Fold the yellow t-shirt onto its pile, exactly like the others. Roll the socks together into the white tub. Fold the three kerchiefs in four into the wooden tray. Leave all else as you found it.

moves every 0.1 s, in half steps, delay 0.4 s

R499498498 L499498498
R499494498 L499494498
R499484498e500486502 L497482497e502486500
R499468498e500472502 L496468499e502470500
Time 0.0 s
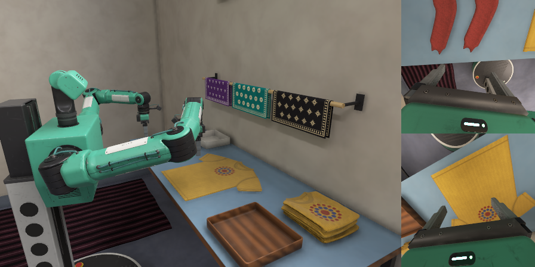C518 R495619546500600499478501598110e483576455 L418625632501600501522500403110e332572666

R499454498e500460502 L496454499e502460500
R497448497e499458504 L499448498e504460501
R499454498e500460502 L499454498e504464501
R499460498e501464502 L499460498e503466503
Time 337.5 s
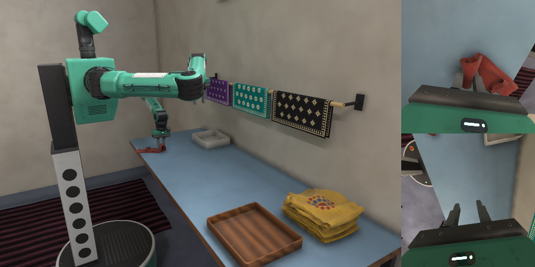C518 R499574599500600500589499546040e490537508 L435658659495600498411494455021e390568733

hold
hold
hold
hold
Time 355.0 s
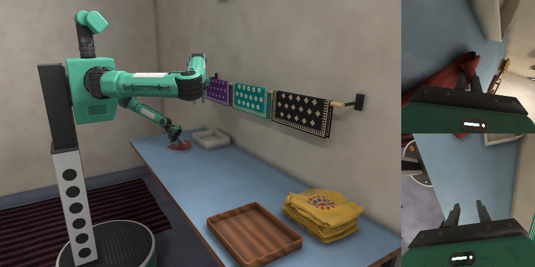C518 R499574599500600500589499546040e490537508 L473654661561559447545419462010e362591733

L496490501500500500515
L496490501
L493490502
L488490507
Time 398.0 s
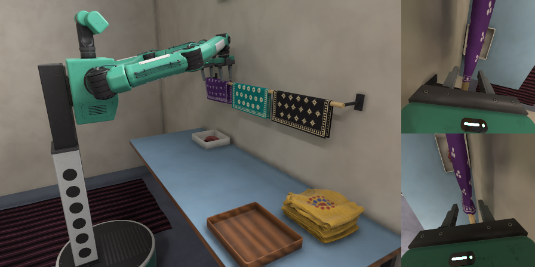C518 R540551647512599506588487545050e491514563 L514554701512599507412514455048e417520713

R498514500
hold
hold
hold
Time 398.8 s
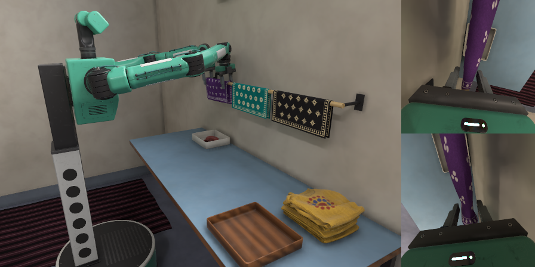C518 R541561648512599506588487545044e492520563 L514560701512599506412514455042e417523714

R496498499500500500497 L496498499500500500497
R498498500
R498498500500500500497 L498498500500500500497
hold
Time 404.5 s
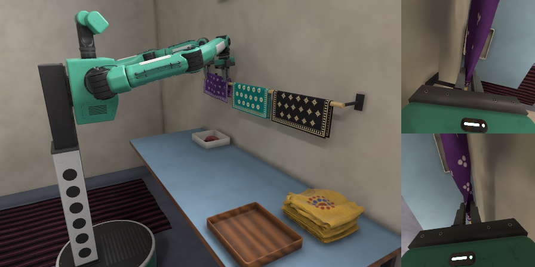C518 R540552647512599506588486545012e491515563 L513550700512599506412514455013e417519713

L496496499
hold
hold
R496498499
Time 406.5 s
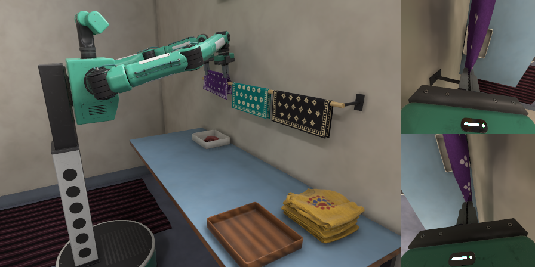C518 R539546647512599506588487545002e490513563 L513544700512599506412513455002e417517712

L496498499
hold
hold
hold
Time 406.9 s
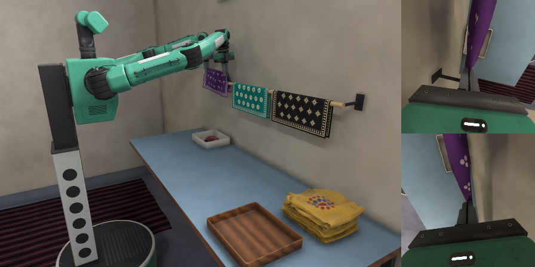C518 R539544647512599506588487545002e490511564 L512542700512599506412513455002e417515711

hold
hold
hold
hold
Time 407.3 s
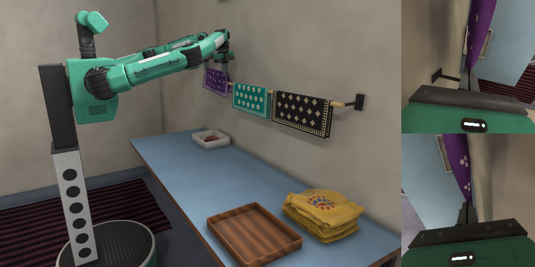C518 R539544647512599506588487545002e490511564 L512542700512599506412513455002e417515711

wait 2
R497494497 L496494499500500498500
R493468496501500496500 L491468496503500497500e497480495
R485440492504500493500 L485440492504500493500e495468497
R474434487504500493500 L476434488504500493500e489468501
R467448483503500495500 L469448486501500494500
R461468482 L459468481501498496500
R454482480500498498500 L448482476500496498500
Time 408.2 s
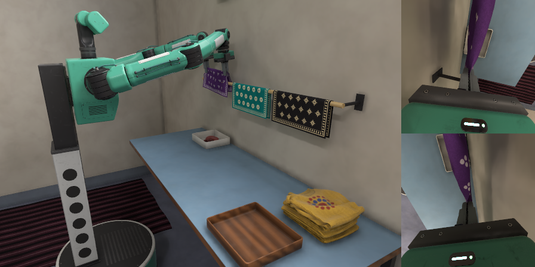C518 R539542647513599506588486545002e490510563 L512540700513599507412514455002e416514712

R442488475500496498500 L433490470500496500500
R433488472500494498500 L420490465500494500500e461498538
R429492471500492500500e503496457 L414492464500492500500e454480534
R434494475500490500500 L416494466500490500500e453474531
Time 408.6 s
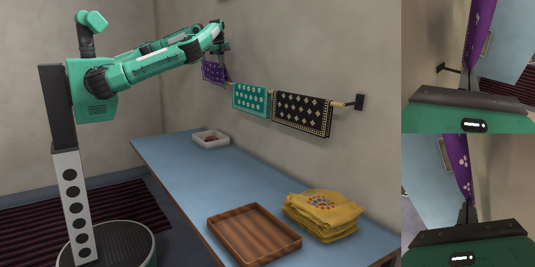C518 R534531644517598508588481544002e489505557 L507530697517598509413519455002e412508715

R443502481500488502500 L421502469498488501500
R453512490500484502500 L426512473497486503500e463488524
R461526500499480504500 L428526475497480503500e461486523
R463536507499476504500 L424536474497476503500e463494524
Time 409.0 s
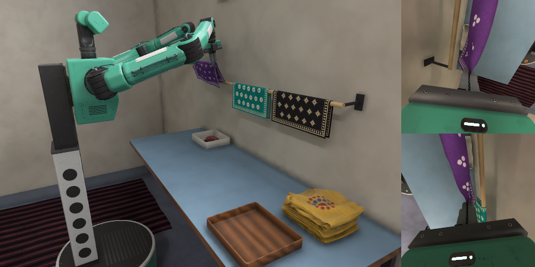C518 R521529639518598510585479548002e490504547 L491528690518598511415521452002e402507724

R464546511497472503500 L418546475497472505500e469510525
R464554518495468505500 L416554474494468507500e471518526
R467562525495466505500 L418560473494466507500
R468566529497466505500 L421566471495464505500
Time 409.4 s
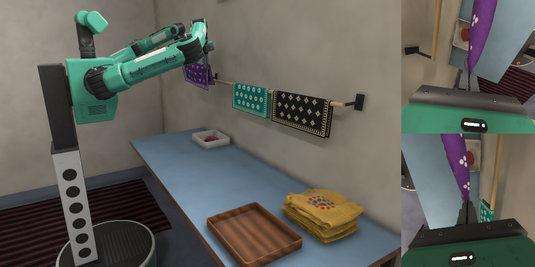C518 R510532637516598511579480557002e491505542 L476530685516598512421520443002e393503729

R469568531497464503500 L425568470495464505500
R469568533495464503500 L427568471495464505500
R469566533495464503500 L433566470495464505500
R468564535495466503500 L437564471495464505500e489520512
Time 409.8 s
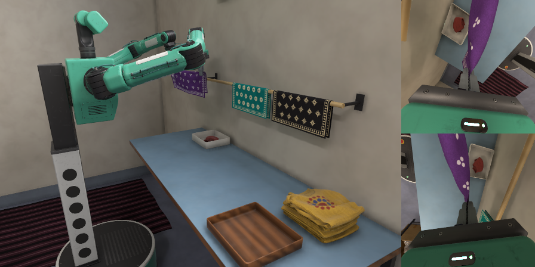C518 R503543640511599511565485574002e492511544 L459541679511599512435516426002e386505735

R470560536498468501500 L443562471495466503500
R470558536498468501500 L447558472495468503500
R468560535496468501500 L451558473496468501500
R468562537496468499500 L453560474496468501500
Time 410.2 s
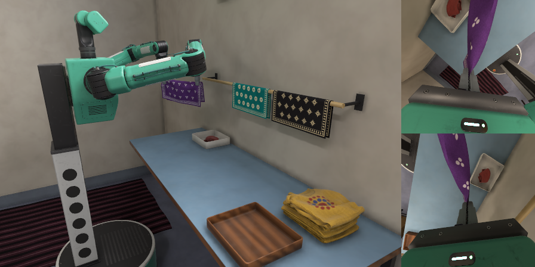C518 R498556647506599510547489588002e494519551 L446554674506599511453513413002e382511739

R466562537496468499500 L456562472496468501500
R465564539498468500500 L457562473496468501500e507544506
R465564539498468500500 L463564474496468501500
R465566541496468499500 L466566473496468501500
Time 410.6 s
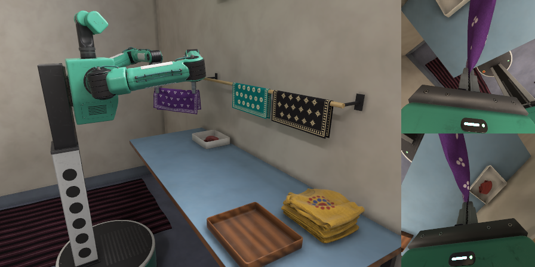C518 R491571656501600507522492597002e494526559 L433569668502600508479508403002e380515741

R462566542496468499500 L470566474496468501500
R462566542496468499500 L471566476496468499500
R462568542498468500500 L475568477496466499500
R462568544498468500500 L479570478498466500500
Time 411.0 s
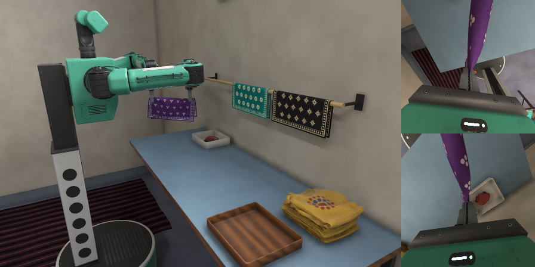C518 R484585664500600505498495600002e492532569 L425583663500600505502505400002e381523742

R462570544498466500500 L483572477498466500500
R463566540499468498500 L487566480496470499500e508544494
R475542525499480498500 L491542487498480500500
hold
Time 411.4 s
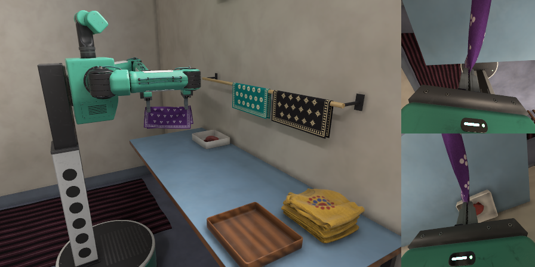C518 R477599674500600502475498597002e488540580 L420598659499600502526502403002e383532742

hold
hold
hold
hold
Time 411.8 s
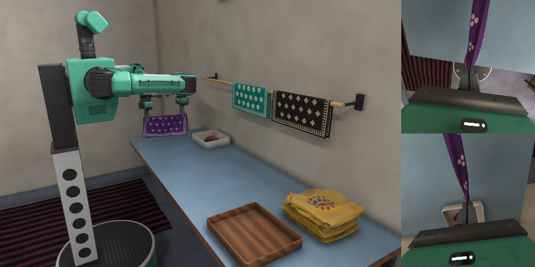C518 R470612682500600500456500590002e482547591 L417611655499600500544500410002e385541741

L500498498
R500498498
L501498496
hold
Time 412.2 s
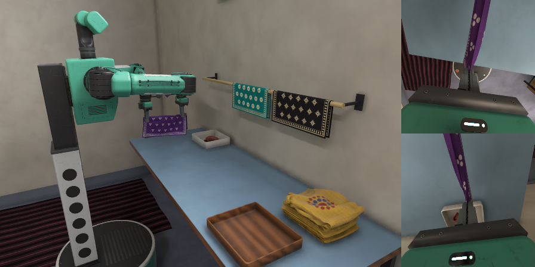C518 R470612682500600500455501589002e482547591 L417611655500600500545500411002e385541741

hold
hold
hold
hold
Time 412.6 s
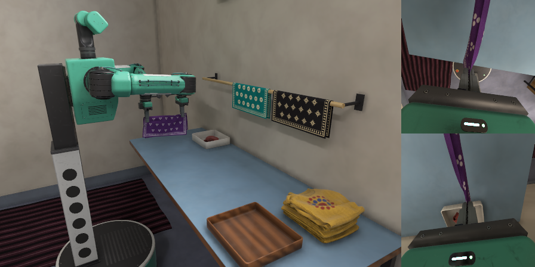C518 R470612682500600500455501589002e482547591 L417611655500600500545500411002e386541741

hold
B500498500
B500493500
B501485500
B502477500
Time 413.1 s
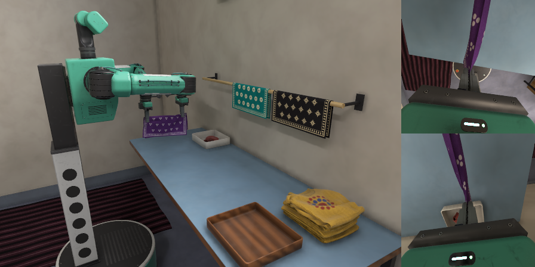C518 R470612682500600500455501589002e482547591 L417611655500600500545500411002e386541741

R502498492 B502469500
B502462500
B503455501
B503449501
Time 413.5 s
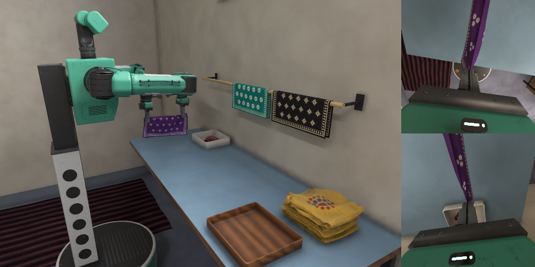C518 R472612679501600499455501589002e484547588 L419611652500600500545500411002e387541738

B503443501
B504439500
B504434500
B504431500
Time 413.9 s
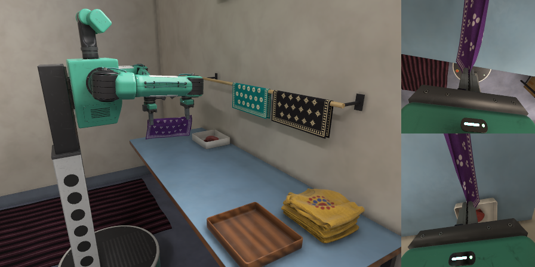C518 R481612664500600500455501589002e492547575 L428611637500600500545500411002e395541725

B504428501
B505427501
B505426500
B504427500
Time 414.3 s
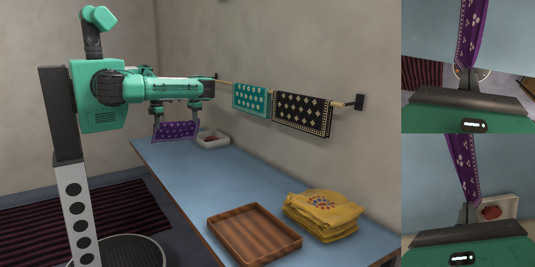C518 R494613642500600499455501589002e504547553 L441611615500600500546500411002e408541703

B504428500
B504429501
B504432501
B504437500
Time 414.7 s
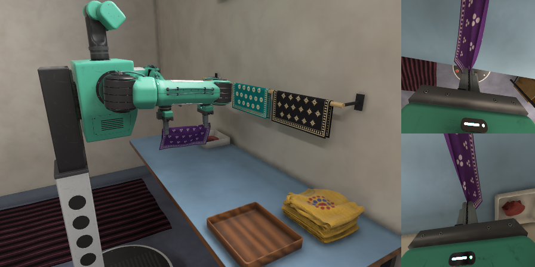C518 R510613615500600500455501589002e520547527 L457611588500600500546500411002e423541677

B504441500
B503446500
B503452501
B502459500
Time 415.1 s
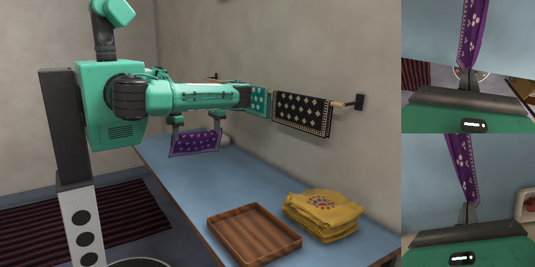C518 R525612590500600500455500589002e535547502 L472611563499600500546500411002e438541651

B502465500
B502473500
B502481500
B501489500
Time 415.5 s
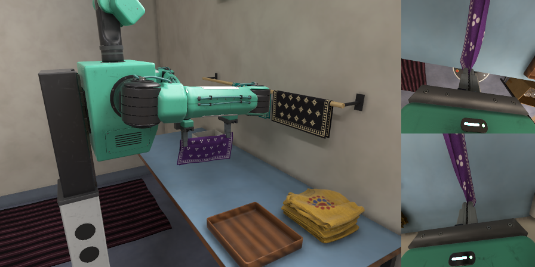C518 R536612571500600500454500589002e547547482 L483611544499600500546500411002e450541631

hold
hold
hold
hold
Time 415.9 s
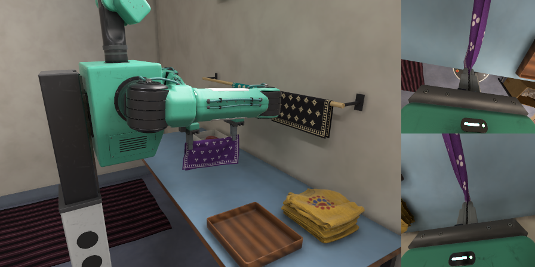C518 R542612562500600500455500589002e553547472 L489611535499600500546500411002e456541621

hold
hold
hold
hold
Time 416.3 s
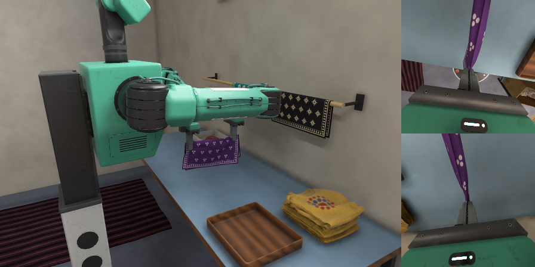C518 R541613562500600500454501589002e554547471 L489611535500600500546500411002e456541620

hold
hold
hold
hold
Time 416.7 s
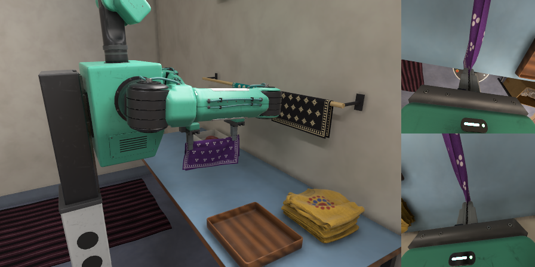C518 R541613562500600500454500589002e554547471 L489611535500600500546500411002e456541620

hold
hold
R499524498505500503500 L498526500506500501500
R498552500511500505500 L496552501511502505500
R499564498515500508500 L498562500515502506500
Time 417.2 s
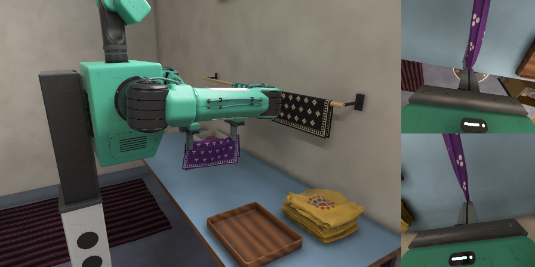C518 R541613562500600500454501589002e554547471 L489611535500600500546500411002e456541620

R500556498516500508500 L498556500515500506500
R500548498516500508500 L498550500515500508500
R499542496515500506500 L497544497515500508500e538520471
R503536486517500506500 L503538488516500508500
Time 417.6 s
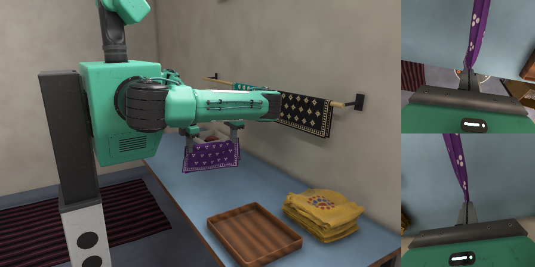C518 R541616562499600502455498589002e554550469 L488615535499600502546503411002e459544619

R510530476518500509500 L510532476518500509500
R519528466518500509500 L515528465518500509500
R519528457516500508500 L519526459517500506500
R519528457515500508500 L519528459517500506500
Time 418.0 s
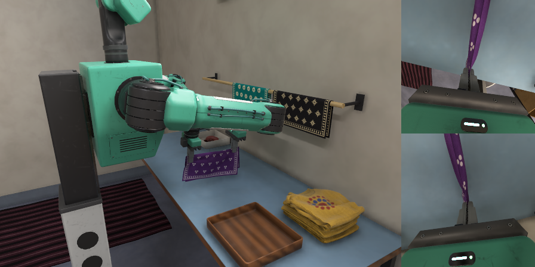C518 R541629562493599514455484588002e556559463 L488628535492599514545516412002e466550613

R516530463515500508500 L518532463515500508500
R515532465515500508500 L515534465513500507500
R517534465513500505500 L515534465513500505500
R517534467513500505500 L515534467513500505500
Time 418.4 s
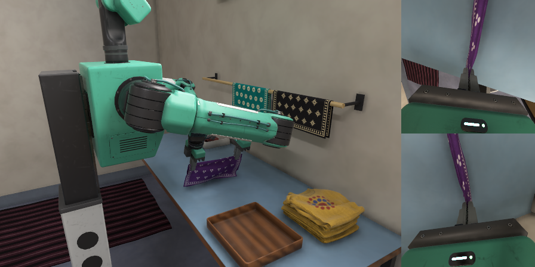C518 R544636556487596526456471585002e559566451 L492635529487596526544529415002e480555601

R514534469511500505500 L514534469511500505500e529524441
R514534469511502507500 L514534470511502505500e527520445
R513532472511502505500 L513534472511502505500
R511532474511500505500 L511532474509500504500
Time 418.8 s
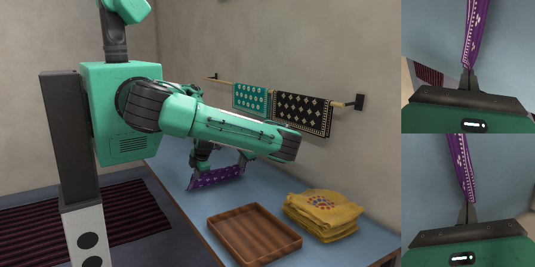C518 R548642549482592535458461582002e560572438 L495641522482592535542539418002e489561588

R510530476511500505500 L510530478509500504500
R510532478509500504500 L510530478510500502500
R509528480507500504500 L509528480510500502500
R505516489 L505518489
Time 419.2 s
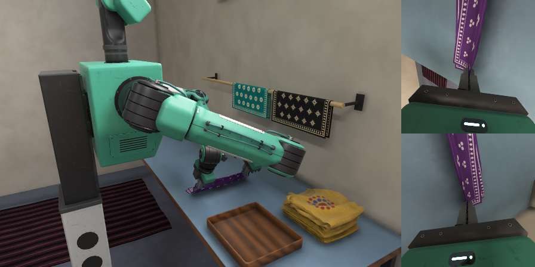C518 R552651542478587543461451578002e559578429 L499649515478587544539549422002e495567576

R501504496502500500500
L496500501
hold
hold
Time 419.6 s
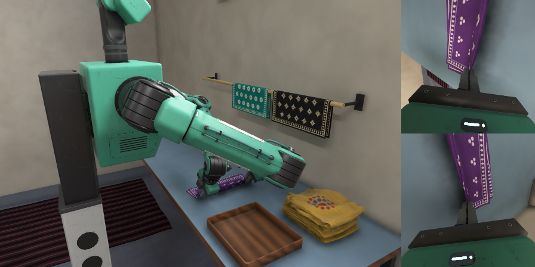C518 R554657537475584548462446575002e557583422 L501655510475584549538555426002e498572566

hold
R498498501
R495498503
hold
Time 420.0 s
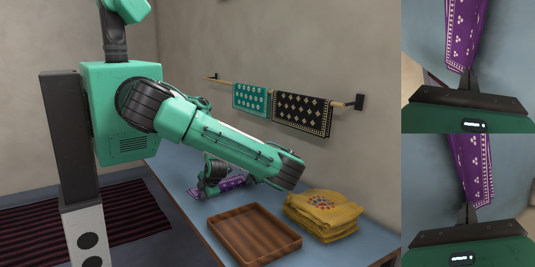C518 R554658537474583550462444574002e556584422 L501657510475583550538556426002e498573565

hold
hold
hold
R498496500500500500508 L498496501500500500510
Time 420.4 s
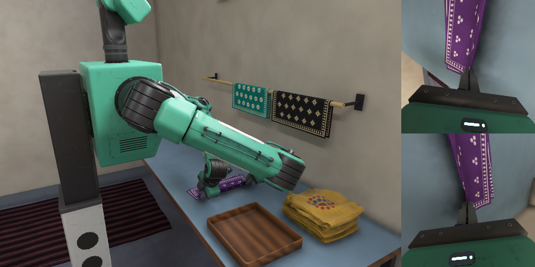C518 R554658537474583550462444574002e556584422 L502657510475583550538556426002e498573565

R498494500500500500519 L498494501500500500519
R498492500 L498492501
R498490500500500500509 L498492501500500500509
R498490500 L498492500
R499492498500500500503 L499492498500500500503
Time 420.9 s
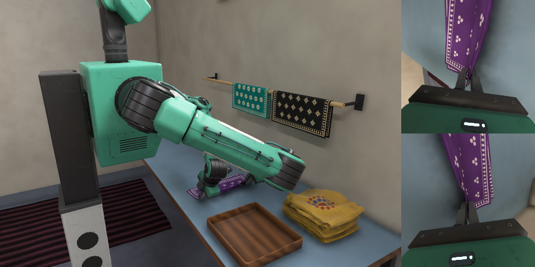C518 R554658537474583550462444574006e556584422 L501657510475583550538556426012e498573565

R503490488 L503490488
R509488480500500500504 L510488478500500500504
R511486472 L513486472
R511486472500500500503 L511486472500500500503
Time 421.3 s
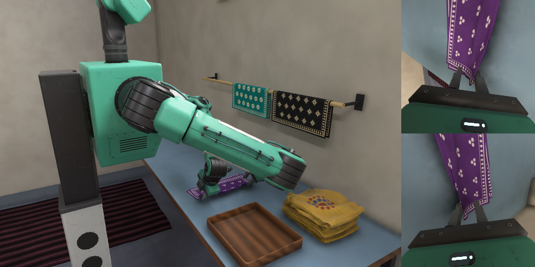C518 R554656537474583550462444574033e557583422 L501655510475583550538556426033e498572566

R513484472 L511486472e511494474
R512486476 L511488474e511492474
R506490485 L508492484
hold
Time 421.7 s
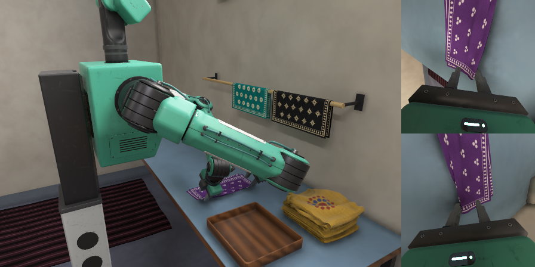C518 R556655533474583550463444574037e557582418 L503653506474583550538556426037e499572562

R498498500 L498498501
hold
hold
hold
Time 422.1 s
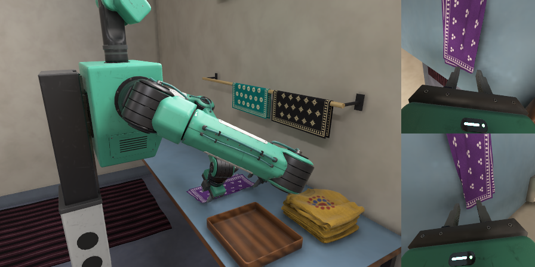C518 R559652528474583550463444574040e558580413 L506651500474583550538556426040e501570557

R497472479495500497504 L498480500492508500503
R498446458491500494508 L498462501484514500507
R501432449489500493500 L500454502478516498500
R499436448487500495504 L498458501478516498503
R500436451487500495500 L500462502480516499500
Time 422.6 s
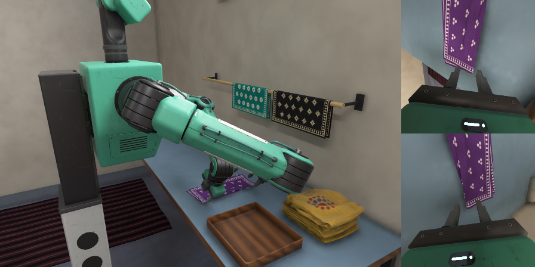C518 R559652528474583550463444574040e558580413 L506651501474583550538556426040e501570557

R501436449487500495504 L501470502480518499500
R499436448487498495500 L501476504482524499500
R499436448487498495504 L500480506485532500504
R498436450487500495500e506450470 L501482511487536501500
